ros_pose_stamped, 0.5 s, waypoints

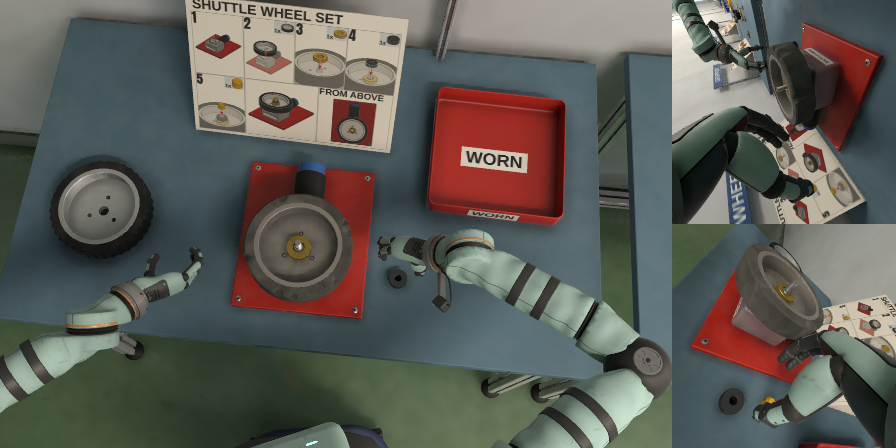R 473 -201 113, 1 0 -100, 57 82 0, 55, tips 13 6 105, 20 73 105, 6 74 105. L 491 200 184, 82 0 -57, 0 100 0, 52, tips 13 -7 105, 18 -71 105, 4 -72 105. Base. Camera 140 -60 1324, 32 -2 -95, -7 -100 0
right_pose: {position: {x: 0.4733, y: -0.2005, z: 0.1130}, orientation: {x: 0.301, y: 0.953, z: 0.001, w: 0.002}}
right_gripper: {position: 0.0554}
right_thumb: {thumb_x: 0.0131, thumb_y: 0.0057, thumb_z: 0.1046}
right_index: {index_x: 0.0202, index_y: 0.0730, index_z: 0.1054}
right_middle: {middle_x: 0.0058, middle_y: 0.0743, middle_z: 0.1051}
left_pose: {position: {x: 0.4910, y: 0.1996, z: 0.1839}, orientation: {x: -0.001, y: 0.887, z: -0.002, w: 0.462}}
left_gripper: {position: 0.0520}
left_thumb: {thumb_x: 0.0128, thumb_y: -0.0070, thumb_z: 0.1046}
left_index: {index_x: 0.0177, index_y: -0.0713, index_z: 0.1051}
left_middle: {middle_x: 0.0036, middle_y: -0.0721, middle_z: 0.1053}
base: {forward: 0.0000, left: 0.0000, turn_left: 0.000}

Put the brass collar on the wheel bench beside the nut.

right_pose: {position: {x: 0.4949, y: -0.1122, z: 0.1643}, orientation: {x: 0.301, y: 0.954, z: 0.001, w: 0.000}}
right_gripper: {position: 0.0559}
right_thumb: {thumb_x: 0.0131, thumb_y: 0.0054, thumb_z: 0.1046}
right_index: {index_x: 0.0202, index_y: 0.0733, index_z: 0.1054}
right_middle: {middle_x: 0.0058, middle_y: 0.0742, middle_z: 0.1051}
left_pose: {position: {x: 0.4911, y: 0.2007, z: 0.1837}, orientation: {x: 0.002, y: 0.888, z: -0.001, w: 0.461}}
left_gripper: {position: 0.0521}
left_thumb: {thumb_x: 0.0129, thumb_y: -0.0067, thumb_z: 0.1046}
left_index: {index_x: 0.0177, index_y: -0.0717, index_z: 0.1053}
left_middle: {middle_x: 0.0035, middle_y: -0.0719, middle_z: 0.1053}
base: {forward: 0.0001, left: -0.0002, turn_left: 0.000}
